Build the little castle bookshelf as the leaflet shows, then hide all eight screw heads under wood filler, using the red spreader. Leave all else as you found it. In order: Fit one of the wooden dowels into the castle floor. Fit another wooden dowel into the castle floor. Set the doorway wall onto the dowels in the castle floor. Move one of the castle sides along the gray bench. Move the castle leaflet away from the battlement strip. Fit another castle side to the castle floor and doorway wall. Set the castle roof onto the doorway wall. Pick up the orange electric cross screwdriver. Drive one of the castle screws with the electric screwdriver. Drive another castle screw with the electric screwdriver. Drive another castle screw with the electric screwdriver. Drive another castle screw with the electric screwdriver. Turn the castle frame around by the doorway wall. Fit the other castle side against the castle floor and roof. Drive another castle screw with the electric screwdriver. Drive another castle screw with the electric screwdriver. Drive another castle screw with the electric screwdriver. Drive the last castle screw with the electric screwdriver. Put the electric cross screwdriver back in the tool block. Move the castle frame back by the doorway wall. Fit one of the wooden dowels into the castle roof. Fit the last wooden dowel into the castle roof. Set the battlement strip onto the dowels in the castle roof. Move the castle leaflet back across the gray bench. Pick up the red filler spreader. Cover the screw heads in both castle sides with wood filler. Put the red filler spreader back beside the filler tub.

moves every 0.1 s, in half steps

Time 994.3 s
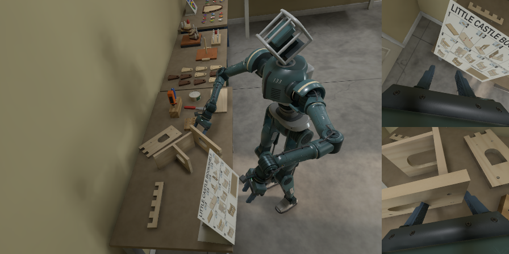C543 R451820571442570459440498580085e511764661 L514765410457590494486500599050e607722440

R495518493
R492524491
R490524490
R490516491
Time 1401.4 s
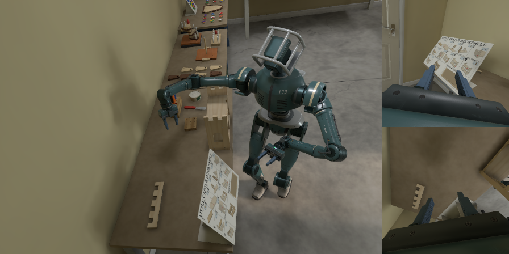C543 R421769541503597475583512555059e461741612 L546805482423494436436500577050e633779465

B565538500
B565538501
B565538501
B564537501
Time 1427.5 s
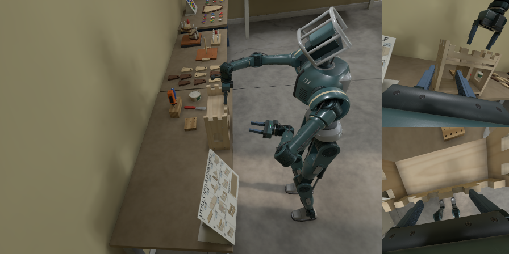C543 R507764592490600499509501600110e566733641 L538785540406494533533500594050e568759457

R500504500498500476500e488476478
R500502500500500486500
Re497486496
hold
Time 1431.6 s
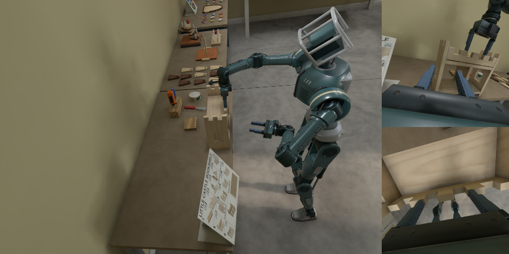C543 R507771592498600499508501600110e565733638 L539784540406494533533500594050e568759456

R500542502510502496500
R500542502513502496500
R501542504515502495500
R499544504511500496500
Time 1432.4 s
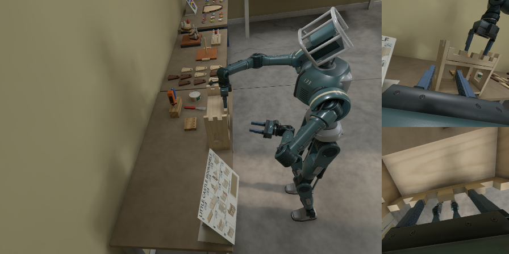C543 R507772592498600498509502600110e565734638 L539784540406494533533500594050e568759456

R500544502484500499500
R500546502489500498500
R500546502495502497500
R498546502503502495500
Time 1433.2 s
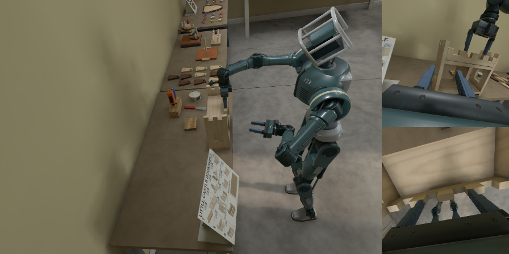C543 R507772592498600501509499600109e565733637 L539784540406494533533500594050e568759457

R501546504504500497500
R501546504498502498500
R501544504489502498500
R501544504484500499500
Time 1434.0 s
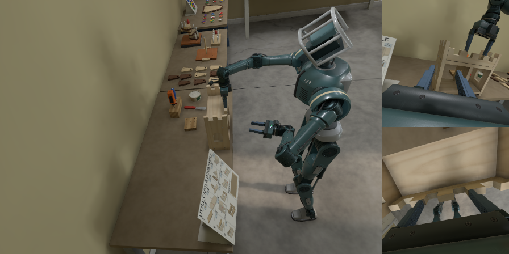C543 R507772592498600499509501600110e565733638 L539784540406494533533500594050e568759456

R500534502500500498500
R500532502
hold
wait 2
R501536504506500497500
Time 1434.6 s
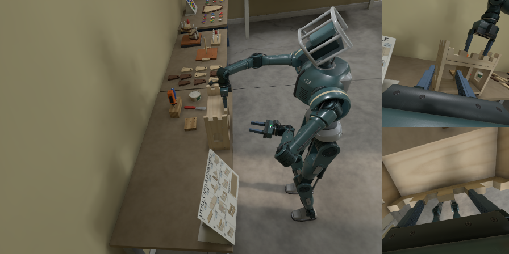C543 R507772592498600499509501600110e565733638 L539784540406494533533500594050e568759457

R501538504510500496500
R501540504515500495500
R501542504517500495500
R501544504513500496500
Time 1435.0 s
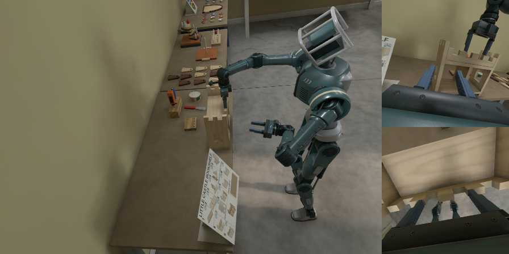C543 R507772592498600501509499600109e565733637 L539784540406494533533500594050e568759457

R501544504506500497500
R501544504498500498500
R501544504489500498500
R501544504486500498500
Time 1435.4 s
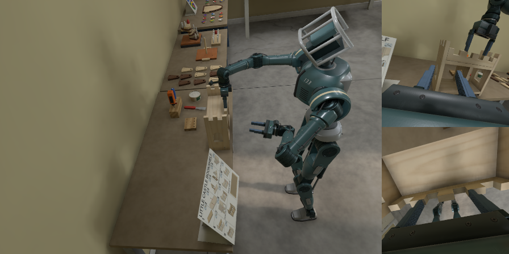C543 R507772592498600497508503600110e565733639 L539784540406494533533500594050e568759456

R500544502484502499500
R500546502489502498500
R500548502495500497500
R500548502503500495500
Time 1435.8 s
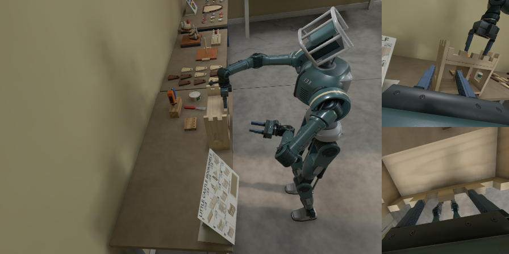C543 R507772592497600499509501600110e565733638 L539784540406494533533500594050e568759456

R500546502509502494500
R501546504515502493500
R501544504517500495500
R501544504511500496500
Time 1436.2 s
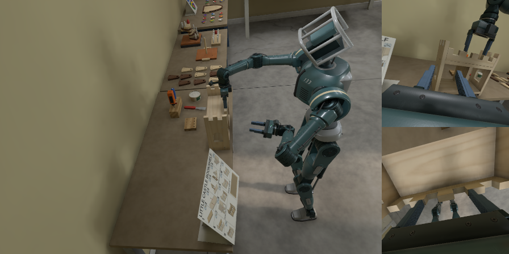C543 R507772592498600501509499600109e565733637 L539784540406494533533500594050e568759457

R501540506506500497500
R501536504504500497500
R501534504500500498500
hold
hold
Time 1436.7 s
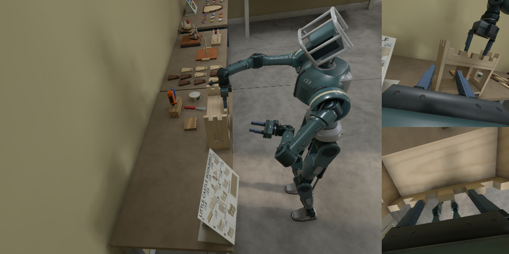C543 R507772592498600499509501600110e565734638 L539784540406494533533500594050e568759456

R501536504493500497500
R501538504489500498500
R499540504486502498500
R499544504482502499500
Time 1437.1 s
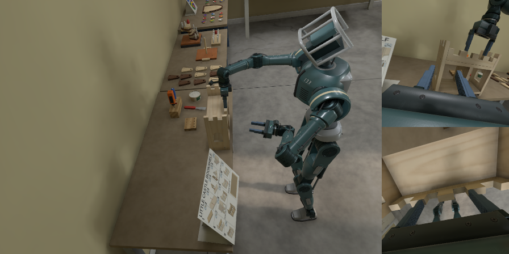C543 R507772592497600497509503600109e565734639 L539784540406494533533500594050e568759456

R500546502487500498500
R500546502497500496500
R500546502505500495500
R501544504509502494500
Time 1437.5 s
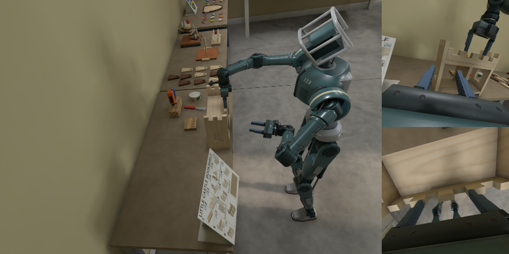C543 R507772592498600499509501600110e565734638 L539784540406494533533500594050e568759457

R501544504513502496500
R499544504517500495500
R499544504513500496500
R501546504506500497500
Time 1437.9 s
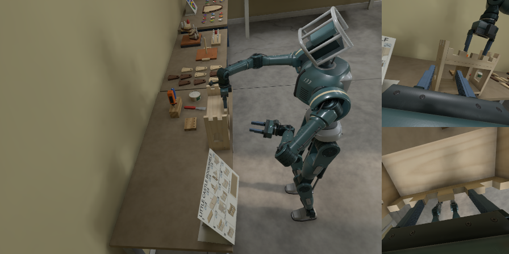C543 R507772592498600499509501600109e565733637 L539784540406494533533500594050e568759457

R501546504498502498500
R501544504489500498500
R501544504486500498500
R499544504484502499500
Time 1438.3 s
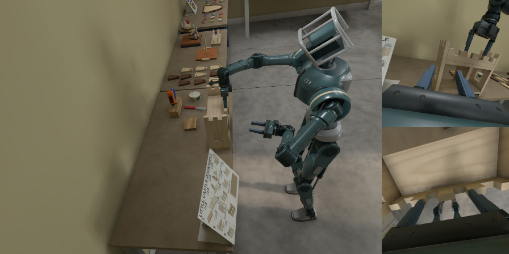C543 R507772592497600497508503600109e566734639 L539784540406494533533500594050e568759456

R499544504487502498500
R500542502495500497500
R500538502499500496500
R501534504499502496500
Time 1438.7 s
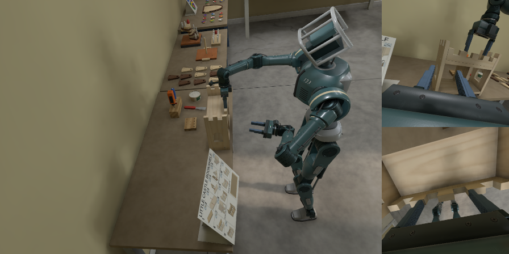C543 R507772592498600499509501600109e565734638 L539784540406494533533500594050e568759456

R499532504
hold
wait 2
R499536504506500497500
R499538504510500496500
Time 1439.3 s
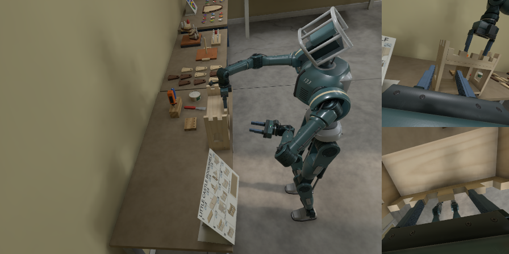C543 R507772592499600499509501600110e565734637 L539784540406494533533500594050e568759456

R501540504514502498500
R501544504518502497500
R499544506513502496500
R499546506505500495500
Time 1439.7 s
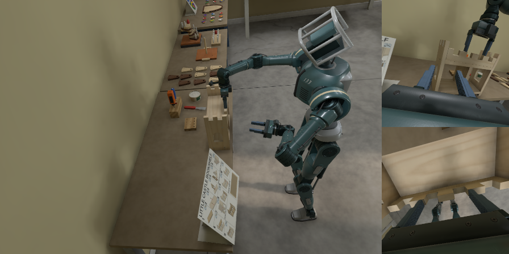C543 R507772592498600500509500600110e565734637 L539784540406494533533500594050e568759457

R499544504498500498500e506514511
R499544504490500500500
R499544504484500499500
R499544504484500499500
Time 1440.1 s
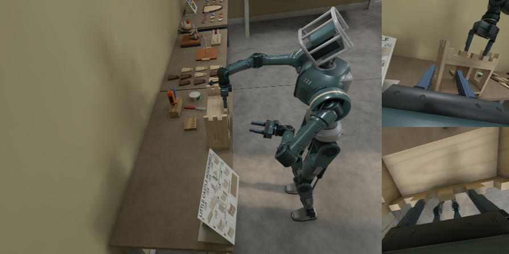C543 R507772592497600497509503600110e566734639 L539784540406494533533500594050e568759456

R498544502489500498500
R498542502495500497500
R498538502499500496500
R499532504500500498500
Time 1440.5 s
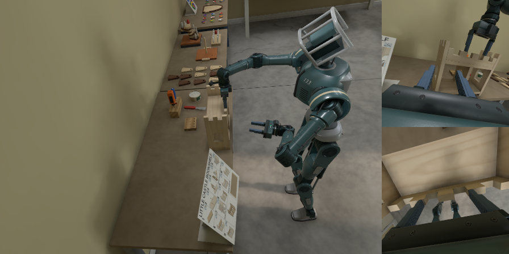C543 R507772592498600499509501600110e565733638 L539784540406494533533500594050e568759456

hold
hold
R499522504
R499510504
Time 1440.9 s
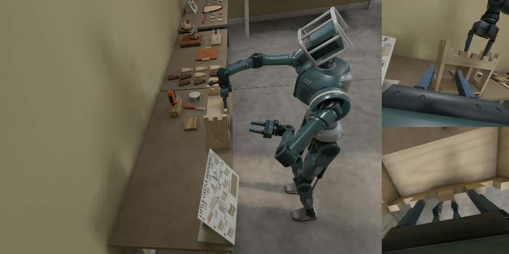C543 R507772592498600499509501600110e565733638 L539784540406494533533500594050e568759456

R499486504
R501456504500500498460
R500428500500500500460e495448497
R502420498500500500460e498428498 Le498496502
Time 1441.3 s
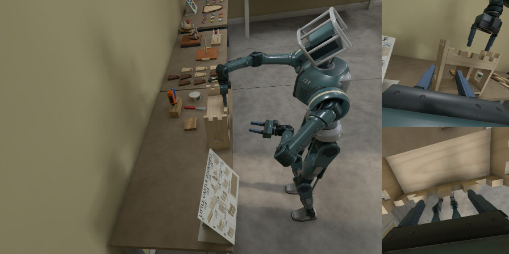C543 R507764593500600499509501600100e565728638 L538784540406494533533500594050e568759456

R500424500500500500460e499432496
R500438500500500500460e501446494
R500464500e501466496
R500488500
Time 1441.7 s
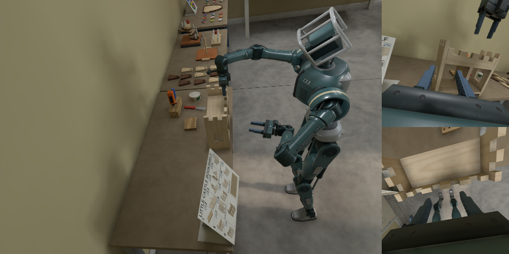C543 R507751593499600499509501600064e565716637 L538784540406494533533500594050e567759457

R500500500
hold
hold
hold
B501501502
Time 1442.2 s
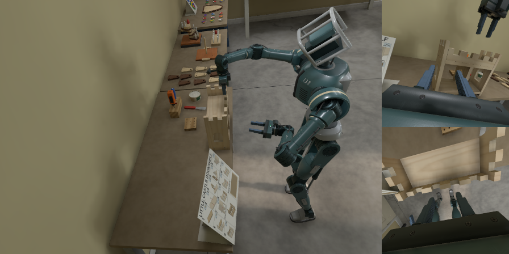C543 R507751592499600499509501600051e565716637 L538784540406494533533500594050e568759457

B506504508
B512509516
B519515525
B525520534
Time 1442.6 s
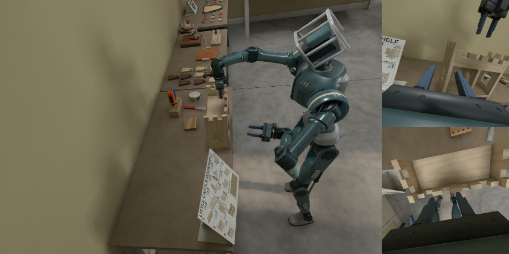C543 R499751581499600499503501600051e556716630 L533784530404494528528500596050e567759450

B530524541
B534528548
B538532554
B542536559
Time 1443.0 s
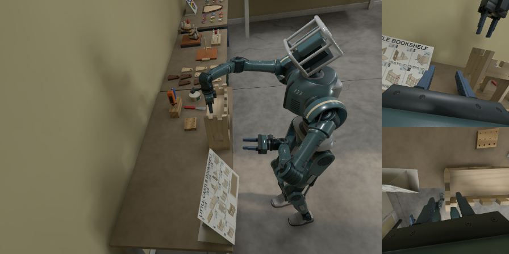C543 R480751547500600499488501599051e531716607 L521784502401494513513500599050e567759430

B544538562
B546539565
B547540566
B547541567
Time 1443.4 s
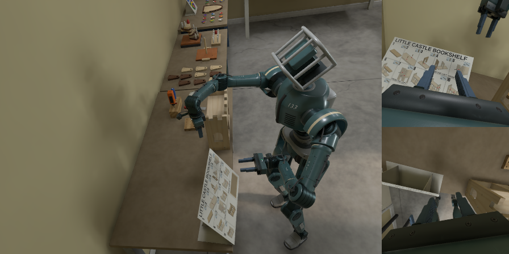C543 R463751499500600499469501595051e502716568 L512785463400494494494500600050e571759401

B546540566
B546539566
B544537563
B541535558
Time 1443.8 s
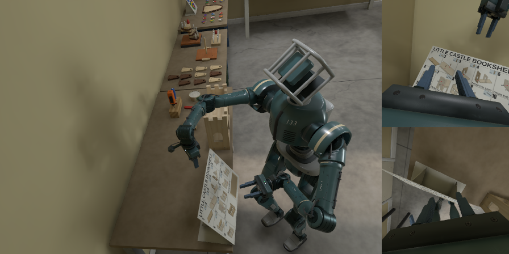C543 R456751450500600499452501587051e481716524 L511785424403494475475500597050e581759374

B537531552
B533527546
B528523539
B523518532
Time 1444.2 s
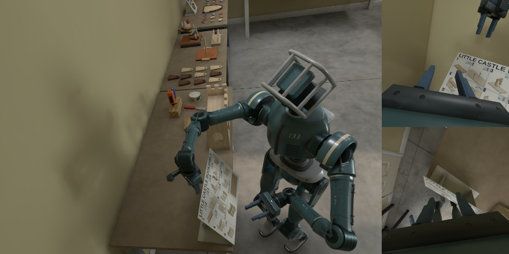C543 R457751416500600499440501580051e471716490 L515785397408494462462500593050e591759356

B517513524
B511509515
B505504506
hold
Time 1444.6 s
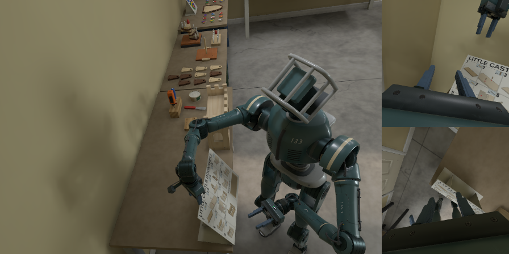C543 R458751406500600499437501578051e469716478 L516785389409494459459500591050e595759349

hold
hold
hold
R501502504502508498500
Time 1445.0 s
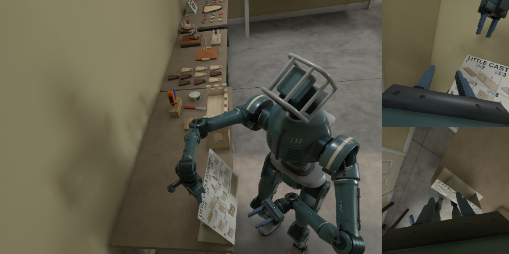C543 R458751406500600499438501578051e469716478 L516785390409494459459500591050e595759350

R502504514503518493500
R504508524504532489500e493498521
R507510531506544485500e491494530
R508510533505550483500e489502532
